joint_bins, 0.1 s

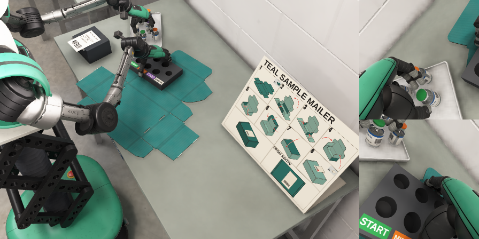R joints 41 3 -51 75 11 -66 33, 544 68 842, -1 0 -100, 95 30 -1, 96, tips 16 -23 117, 21 115 119, 4 113 122, -12 114 118, -28 106 101. L joints 31 28 -21 86 30 -67 7, 589 242 878, 0 1 -100, -98 17 0, 35, tips 15 -22 125, 24 -72 125, 6 -72 125, -10 -41 66, -21 -39 60. Torso joints 317. Base. Camera 81 -966 1947, 30 53 -79, 87 -50 -1

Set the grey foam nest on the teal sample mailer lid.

128 128 128 128 128 128 128 255 128 128 128 128 128 128 128 128 128 127 127 129 128 128 128 128 128 128 128 128 128 128 94 128 128 128 128 128 128 128 128 128 128 128 128 128 128 128 128 128 128 128
